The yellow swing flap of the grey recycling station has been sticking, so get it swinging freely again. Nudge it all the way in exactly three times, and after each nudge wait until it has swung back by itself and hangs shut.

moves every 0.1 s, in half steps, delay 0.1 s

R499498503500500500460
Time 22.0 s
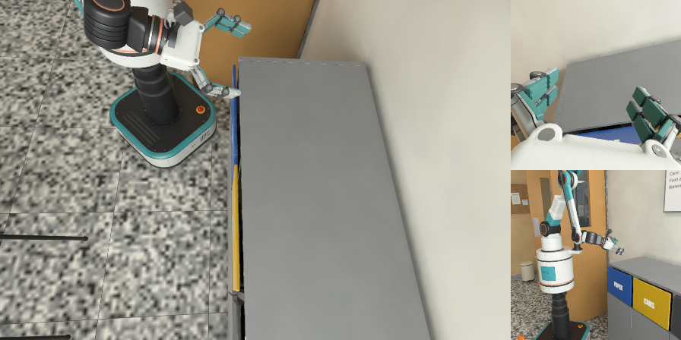C568 R506618357593536504488540409120e430502401

R497496499499500503460
R495494491498500505460
R486492475493498511460
R477492455490498519460
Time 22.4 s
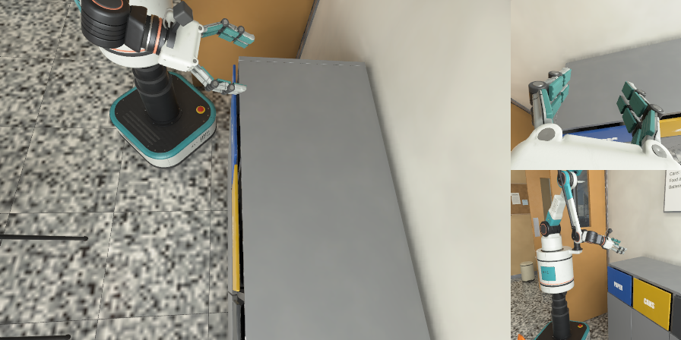C568 R504617353592540503487538408080e428500403

R467496435488498524460
R460504421485496527460
R457516414484494525460
R457528414484494521471
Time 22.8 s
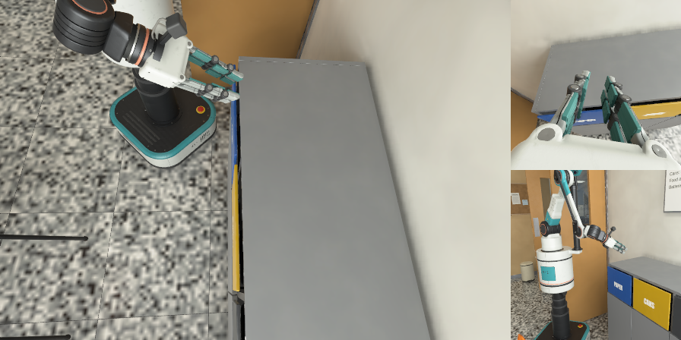C568 R495620334581558501485523404007e424498404

R458540417485496516500
R460548421487496511500
R464556428488494507500
R465560430487494505500
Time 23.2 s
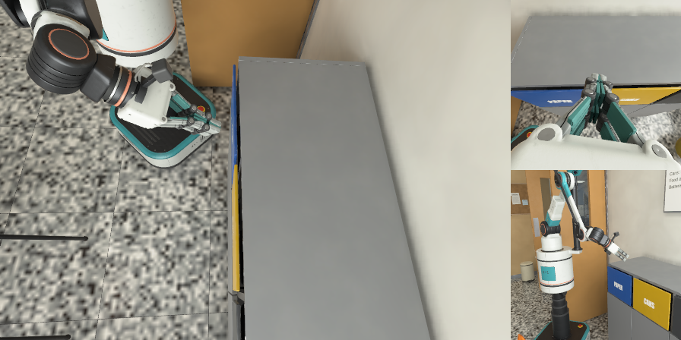C568 R486632316577564499488513402000e422507393

R467564433488496502500
R468568437490496502500
R472572442490494502500
R473574446490496502500
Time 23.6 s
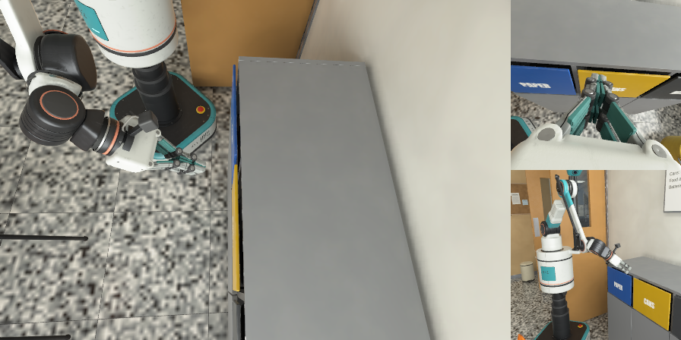C568 R480648302577564497492505400000e420522379

R476566453492496501500
R480554463492498501500
R486538475494498502500
R491522488
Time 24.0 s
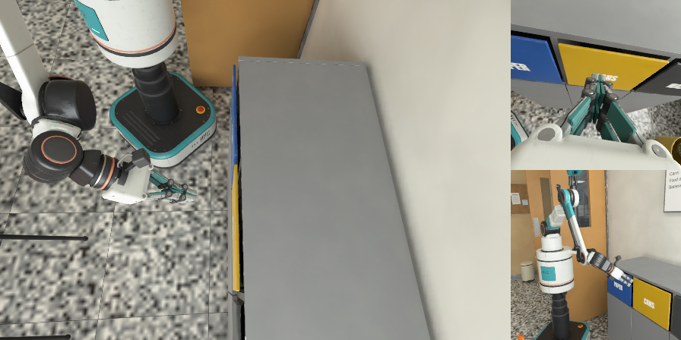C568 R476660294577564496495501400000e419534370

R496508495498500501500
hold
R499498503
hold
hold
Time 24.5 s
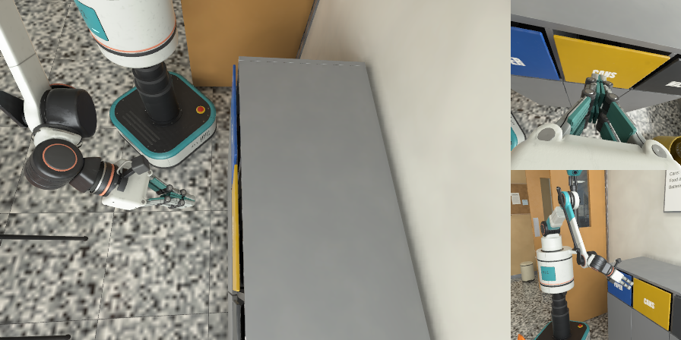C568 R476661293577564496494500400000e418536369

R501496502
hold
R501492504
hold
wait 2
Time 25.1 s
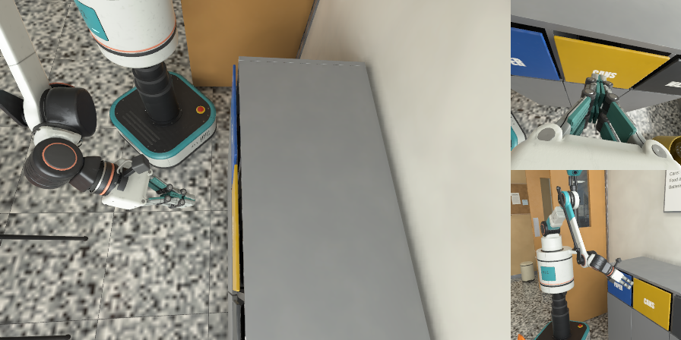C568 R476660294577564496494500400000e419535370

R499500503
R499512503e501520497
R501528502e501536497
R501540502e502548495
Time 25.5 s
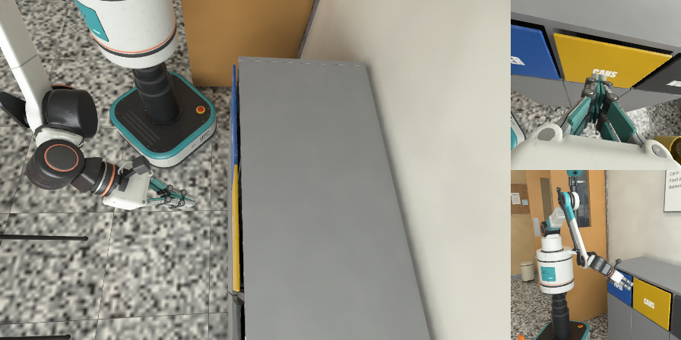C568 R476664294577564496494500400000e419539369

R501542502e501550497
R499538503e501546497
R499532503e501540497
R499526503e502536499
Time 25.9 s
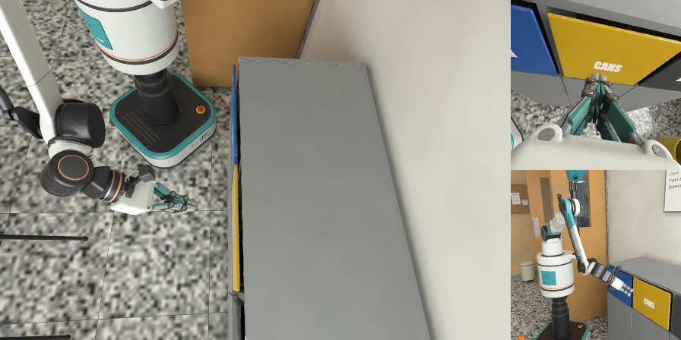C568 R476674293577564496494500400000e419548369

R501530502e503540501
R501530504e500540500
R501520502e501532504
R499504503
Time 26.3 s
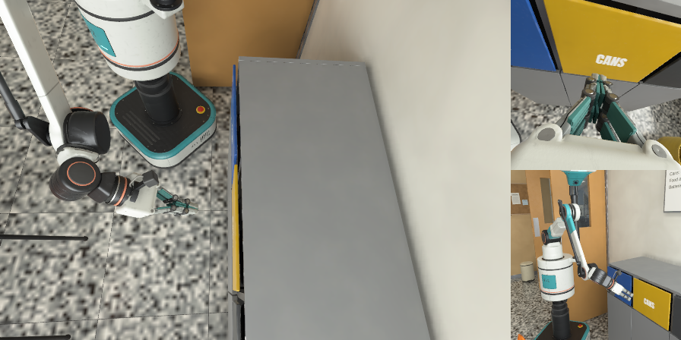C568 R476680293577564496494500400000e419555369

hold
hold
hold
hold
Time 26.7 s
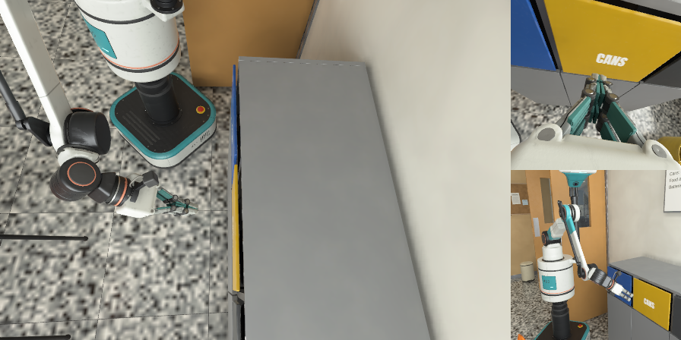C568 R476680294577564496494500400000e418555370

R510502503499500496500
R522508502498502490500
R540516500499504479500
R556520501496504472500
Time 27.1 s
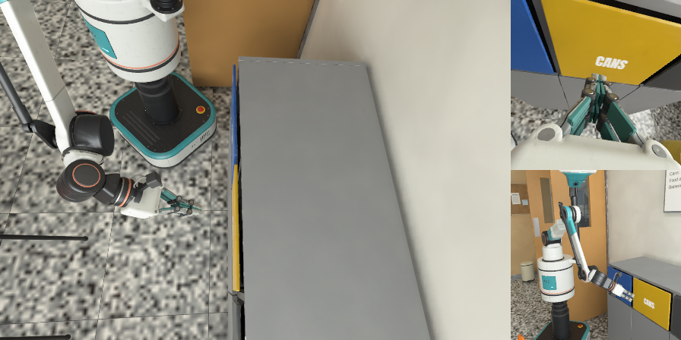C568 R481682293582557494493500400000e420560367

R566520501496504467500
R571514501496504467500
R573508502496506467500
R576502504496506467500
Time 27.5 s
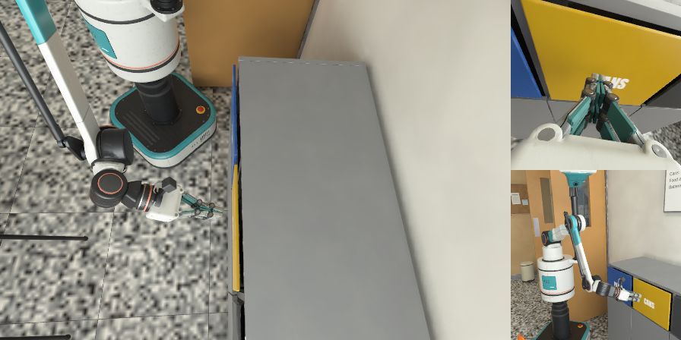C568 R496686293593536490489500401000e426574363

R573494502494506468500
R574486504494504468500
R570478504495504470500
R565470503497504474500
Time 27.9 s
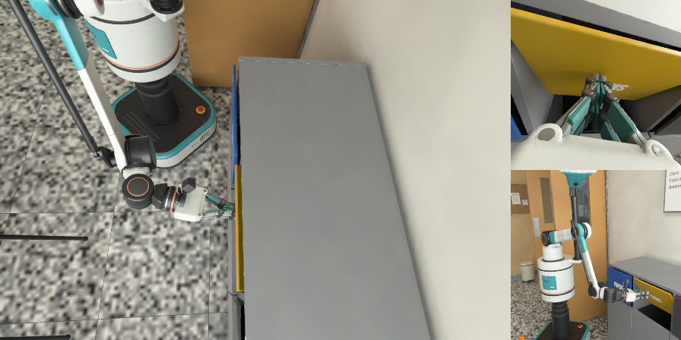C568 R514683293598510485485500401000e434586362

R553468506497502482500
R540468504498502490500
R525474504
R514482503
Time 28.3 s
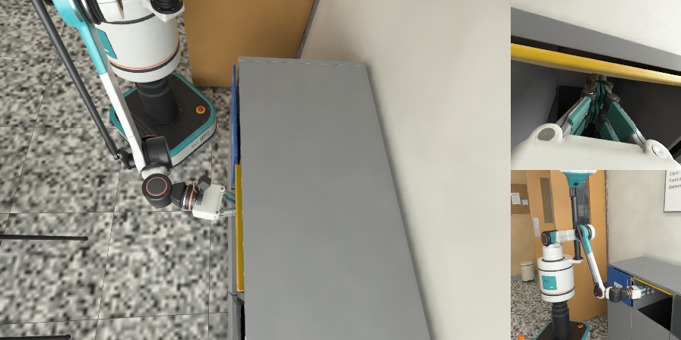C568 R521678294599504484484500401000e439586364

hold
hold
R494500502500500500500
R477514502501500502500
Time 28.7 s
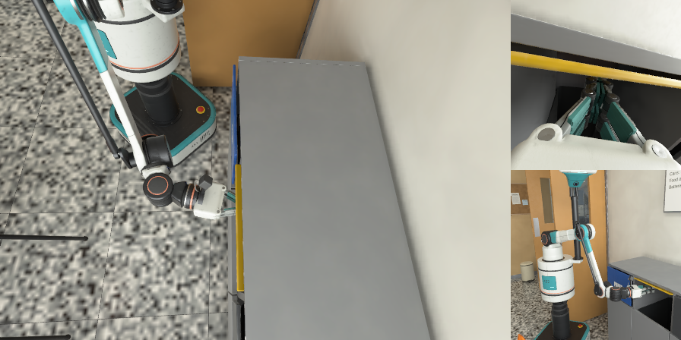C568 R520679294599505484484500401000e439586364

R451530499502500512500
R428538497504500522500
R420532498503500526500
R419524500504500528500
